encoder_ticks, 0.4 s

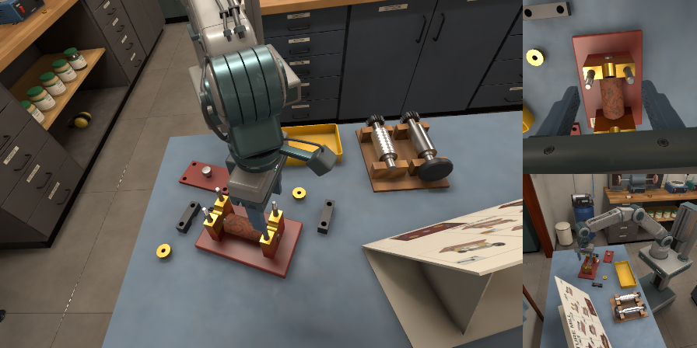R joints 12 44 12 56 -9 80 -52, 698 -75 157, 1 -1 -100, 76 -65 1, 64. Torso joints 459. Camera 947 -120 548, -62 11 -77, 32 94 -12
2185,2547,2181,2684,1948,2963,1459,64,459

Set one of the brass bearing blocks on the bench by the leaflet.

2188,2560,2179,2747,1946,2887,1464,90,459
